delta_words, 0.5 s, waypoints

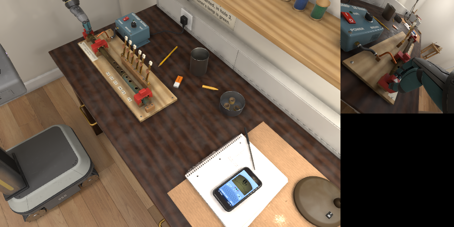R -396 821 1029, 0 100 2, 59 1 -81, 11, tips 12 25 105, 18 48 104, 4 49 104. Base. Camera 884, 0 83 56, 100 0 0

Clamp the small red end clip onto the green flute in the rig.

R up 3 tipaway 0 close 11t502516495i500493498m499496499 B500500500
